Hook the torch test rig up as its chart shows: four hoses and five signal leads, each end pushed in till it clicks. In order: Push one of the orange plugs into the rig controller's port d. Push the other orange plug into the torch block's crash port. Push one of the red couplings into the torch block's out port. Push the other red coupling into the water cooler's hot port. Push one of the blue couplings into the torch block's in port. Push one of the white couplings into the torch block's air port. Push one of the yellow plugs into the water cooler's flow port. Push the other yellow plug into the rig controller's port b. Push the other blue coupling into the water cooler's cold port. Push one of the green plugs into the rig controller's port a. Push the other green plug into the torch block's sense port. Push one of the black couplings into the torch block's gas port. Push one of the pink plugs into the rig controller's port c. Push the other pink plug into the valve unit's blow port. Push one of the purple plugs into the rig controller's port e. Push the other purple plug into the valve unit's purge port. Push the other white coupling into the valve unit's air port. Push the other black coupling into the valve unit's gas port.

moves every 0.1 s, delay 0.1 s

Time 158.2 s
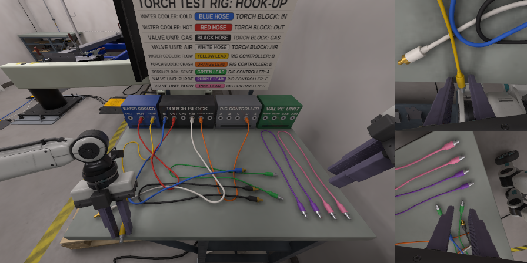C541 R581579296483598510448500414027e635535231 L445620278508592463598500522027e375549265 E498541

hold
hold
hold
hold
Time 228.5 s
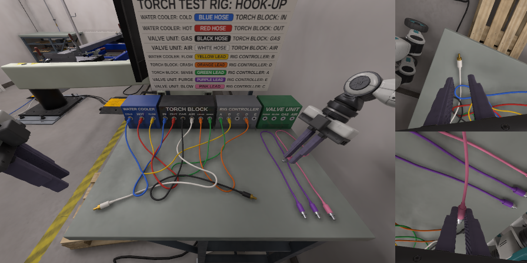C541 R574599327459591490523499403013e622527262 L417580294516598510447500585027e360537232 E501541

R470497541501544500500e495491504
R472498540501544500500e491489509
R475500540501544501500e487486513
R477501540501544500500
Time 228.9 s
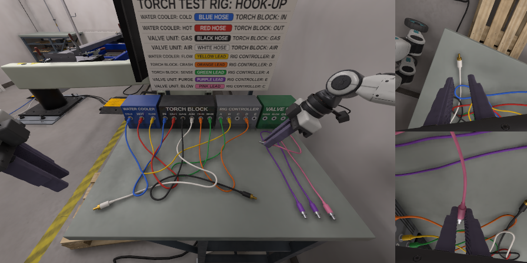C541 R560597347463591521450499413013e618521267 L417580294516598510447500585027e360537232 E501541

R479503540501544500500
R480503541501544500500e462477528
R481503541501543500500e456484531
R482504542502541499500e455501533
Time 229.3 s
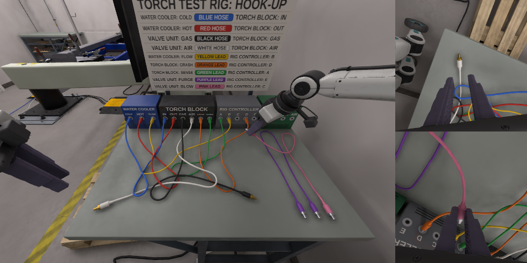C541 R551598365483591539408499462013e602514279 L417580294516598510447500585027e360537232 E501541

R487510541501533499500e460519531
R493514540501523500500e464524526
R499515534501514500500
R501512527501507499500
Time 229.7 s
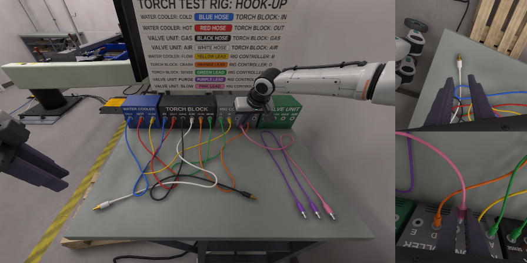C541 R547603380498591542400500496013e589520289 L417580294516598510447500585027e360537232 E501541

R501507516501503499500
hold
hold
hold
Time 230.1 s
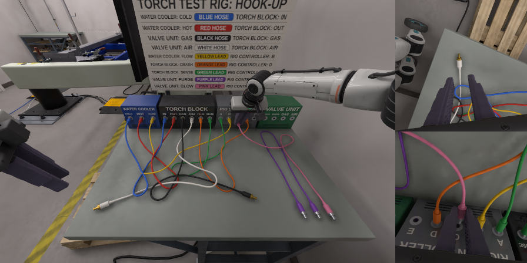C541 R547605385501590543400500501013e582525293 L417580294516598510447500585027e360537232 E501541

hold
hold
R501501500
hold
hold
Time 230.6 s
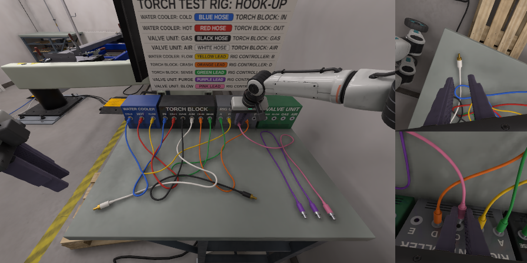C541 R547605385501590543400500501013e582525293 L417580294517598510447500585027e360537232 E501541

hold
R501499500501500500500
R501498502502500500500
R501498504
R500499505501500500500
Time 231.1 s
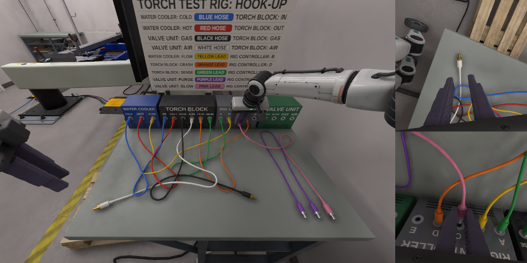C541 R548605386501589545400500501013e583525293 L417580294516598510447500585027e360537232 E501541

R500500506
R500500506
R500499505
R501500506
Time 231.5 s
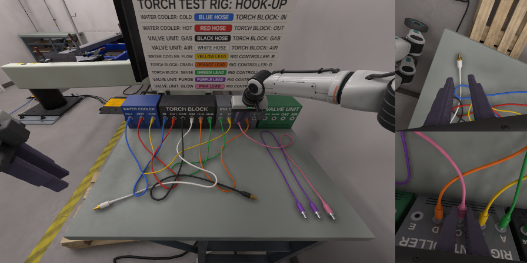C541 R548605388501589545400500501013e581526294 L417580294517598510447500585027e360537232 E501541

R501500507
R501500508
R501500509
R501500510
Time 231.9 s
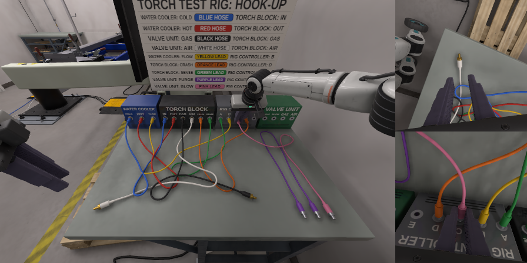C541 R548605390501590544400500501013e580527295 L417580294516598510447500585027e360537233 E501541

R501500512
R501500513
R501500512
R501500514
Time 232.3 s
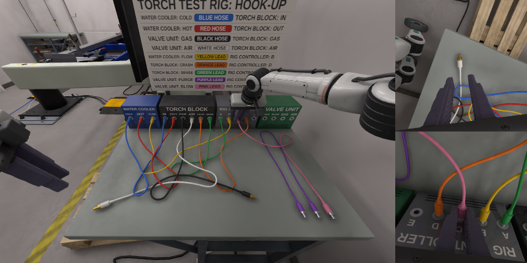C541 R548605391501590543400501501013e577529296 L417580294516598510447500585027e360537233 E501541

R501501516
R500502502500500500500
hold
hold
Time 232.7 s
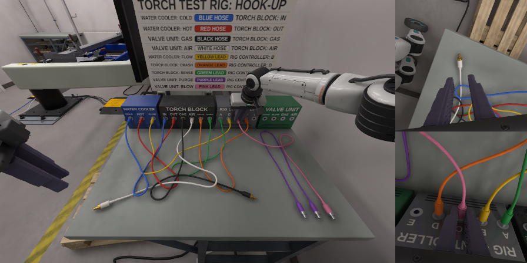C541 R548605391501591541400501501013e577529295 L417580294517598510447500585027e360537232 E501541

hold
hold
hold
R500502500
R500502498
